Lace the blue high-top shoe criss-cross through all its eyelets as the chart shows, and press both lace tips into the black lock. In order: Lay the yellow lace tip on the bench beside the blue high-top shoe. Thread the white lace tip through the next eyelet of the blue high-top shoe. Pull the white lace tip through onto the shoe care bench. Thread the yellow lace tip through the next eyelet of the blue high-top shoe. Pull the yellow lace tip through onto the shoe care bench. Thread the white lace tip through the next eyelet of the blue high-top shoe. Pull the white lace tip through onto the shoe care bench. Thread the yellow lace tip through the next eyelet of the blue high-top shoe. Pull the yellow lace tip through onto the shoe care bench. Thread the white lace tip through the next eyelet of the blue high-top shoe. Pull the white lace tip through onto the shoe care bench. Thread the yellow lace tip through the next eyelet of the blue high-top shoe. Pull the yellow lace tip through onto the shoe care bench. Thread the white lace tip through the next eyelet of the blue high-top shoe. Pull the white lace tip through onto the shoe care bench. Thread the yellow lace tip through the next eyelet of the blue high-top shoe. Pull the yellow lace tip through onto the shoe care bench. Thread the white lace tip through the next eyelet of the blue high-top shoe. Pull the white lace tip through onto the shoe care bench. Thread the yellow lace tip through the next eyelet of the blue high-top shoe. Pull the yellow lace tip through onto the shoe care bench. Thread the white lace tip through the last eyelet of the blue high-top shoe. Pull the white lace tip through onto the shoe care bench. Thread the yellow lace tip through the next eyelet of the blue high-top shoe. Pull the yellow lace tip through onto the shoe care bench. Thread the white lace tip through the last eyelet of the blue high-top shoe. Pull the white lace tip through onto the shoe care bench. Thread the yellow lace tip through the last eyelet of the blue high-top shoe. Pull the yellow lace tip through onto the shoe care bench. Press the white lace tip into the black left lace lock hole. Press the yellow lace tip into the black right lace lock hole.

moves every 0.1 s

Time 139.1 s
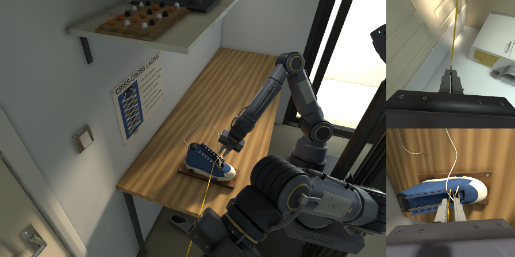C540 R538726462467593513587536467013e605623494 L496614279434556450575543450002e596626326

hold
hold
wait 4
R501499503500498500500 L502501504501499500500
R502498506500496499500 L503505508502497499500
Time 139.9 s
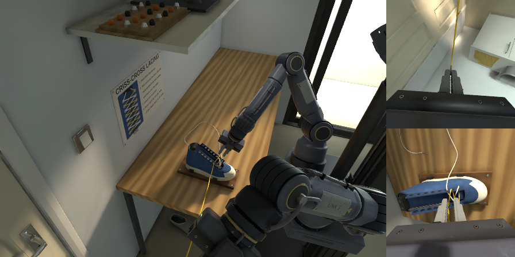C540 R538726463467593513588536468013e605623495 L496615280435556449576543451002e596626326

R503496510500492497500 L505510515505494498500
R503495513500489496500 L507515521507492498500e504496504
R503494518500486495500 L509521529510490497500e505495505
R504494520501484494500 L511526533511488496500e503494507
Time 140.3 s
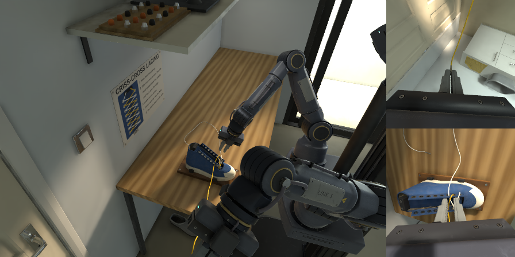C540 R539724468471595508594530484013e608623500 L498622289443564449582545466002e598624328

R504494522501482493500 L511528537513486496500
R504494521501482493500 L511529538513486496500
R504493522501482493500 L511530539514485495500
R504494521501483493500 L511529539514485495500
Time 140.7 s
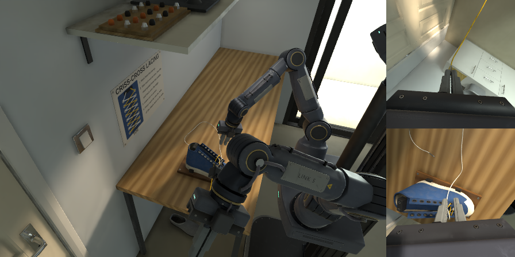C540 R540722477479598503598520508013e611625508 L502634304458577451590544492002e598622331

R504494521501483493500 L510529539514486496500
R504494522501482493500 L511530540513486496500e491503499
R505493522501482493500 L511528539513486496500
R505493522501482492500e500509515 L511529540514485495500
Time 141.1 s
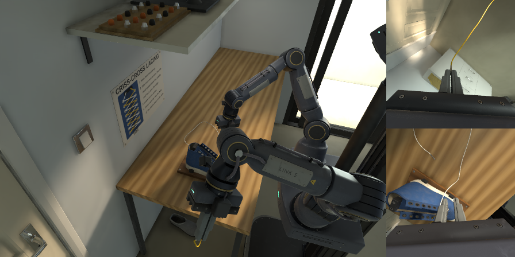C540 R542719486489599500594510533013e613627513 L506647320472587459591538518002e595623332

R503495522501482493500 L510529539514486495500
R500497522501483494517 L510529539514486496500
R494503521501484495500 L510528539513486496500
R487510520501485496500 L510528540513486496500e488508496
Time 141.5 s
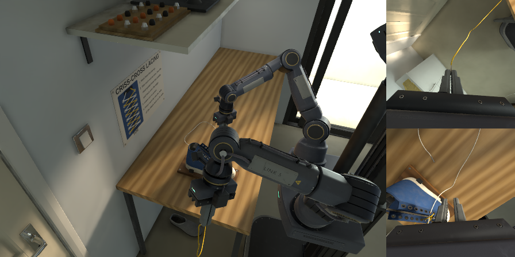C540 R540719495498600499584502554013e612631518 L510659336485595472587526542002e592624331

R476520520501486497500 L510529541514485495500
R468527520500487499500 L510528541514485496500
R463532519500488500500 L510528540514485496500
R461533519500488500500 L510529540513486496500
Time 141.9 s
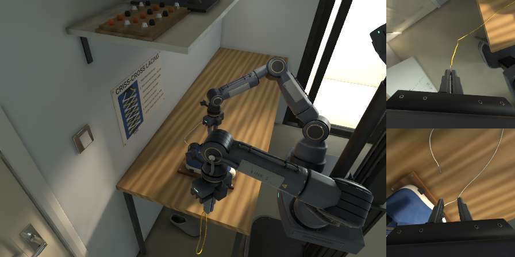C540 R527731503500600499573500569030e600642521 L514671353495599488577511563002e588627330

R460533518501488501500 L511531540511486497500e494505496
R462532518501489501500 L512532538508486499500e496503497
R466529516501490501500 L514534536505486500500
R471525514500491501500 L515536534502486501500
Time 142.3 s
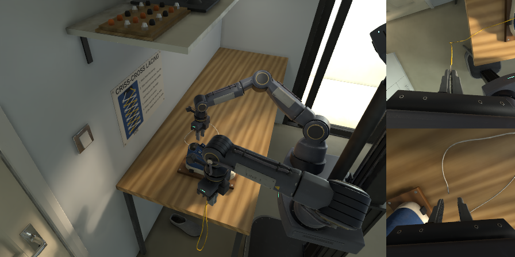C540 R512744510501600499561500579030e587658520 L518685368498600497563503578002e587628329

R479517510500494501500 L516538533500486502500
R487510506500496501500 L518540533498486502500
R494504503 L518541533498486502500e484505505
L519542535498486503500e478508506
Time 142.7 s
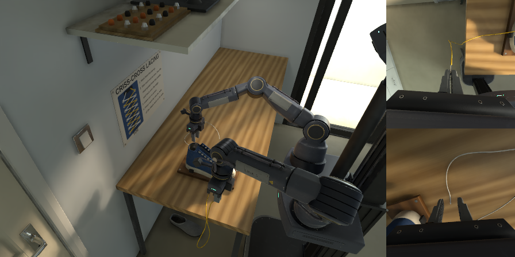C540 R507748512500600499557501582030e582666518 L525702382497600494546507589002e584627332

L518542534497486503500e473510509
L518542533497486503500e469511513
L519543534498485502500e465514517
L519540532498486503500e465514521
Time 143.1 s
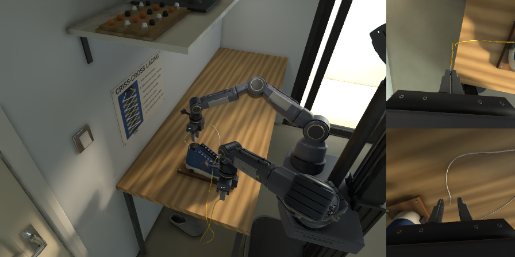C540 R507748512500600499557501582030e582666518 L533720395495599488527513596002e572632337

L521541530497486503500e464516525
L522541529497486504500e464517530
L523540526497486504500e466518534
L524540525496486505500e467519539
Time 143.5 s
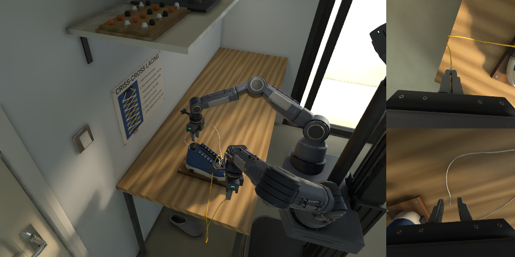C540 R507748512500600499557501582030e582666518 L541737407492598482507519598002e558638349

L525539524496486505500e469521543
L526537523496487505500e472523546
L526532522497489504500
L527529523498491503500
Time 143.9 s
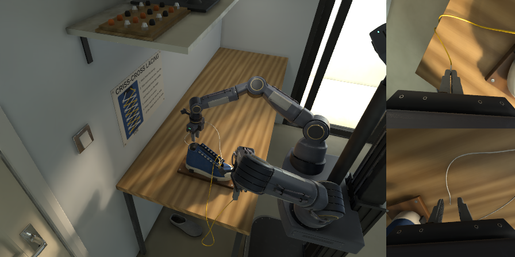C540 R507748513500600499557501582030e582666518 L552752416490596475489524596002e546647368

L527522523499493502500
L527516523499496502500
L523510519
L519506516
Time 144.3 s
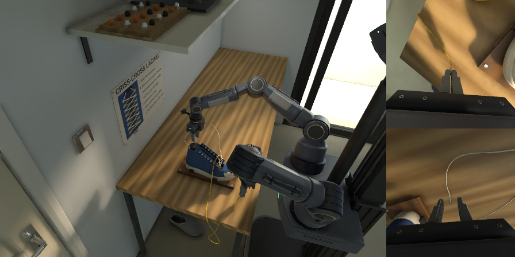C540 R507748513500600499557501582030e582666518 L561758425489596473484525595002e544653384

R501499499 L514504511e497509513
L509502506500500500528e498507508
L504501502
hold
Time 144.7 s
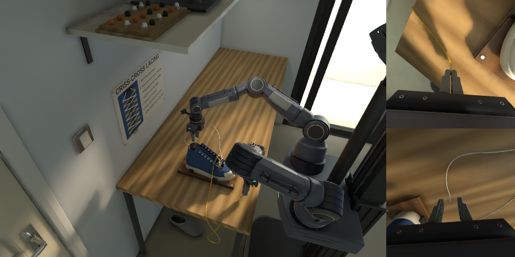C540 R507748512500600499557501582030e582666518 L564759427489596473484525595002e543655388

hold
hold
hold
hold
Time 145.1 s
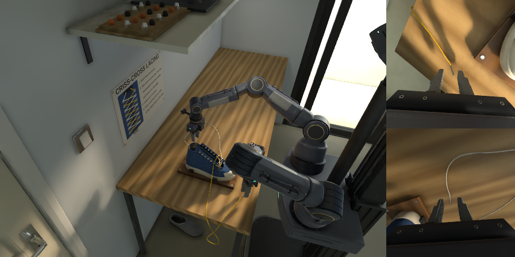C540 R507748513500600499557501582030e582666518 L564759427489596473484525595030e543655388

hold
hold
hold
hold
